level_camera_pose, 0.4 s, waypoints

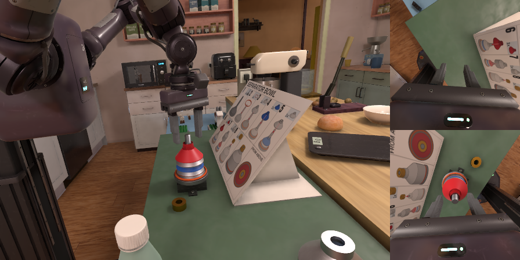R -33 196 542, -1 100 0, -83 0 -56, 56. L -55 176 812, 0 100 0, 89 0 -45, 40. Base. Camera 1179, -2 32 95, 100 7 0
R492549385499600500417500444056 L486544453500600500589500455040 B500500500

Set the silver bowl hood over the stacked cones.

R502540370
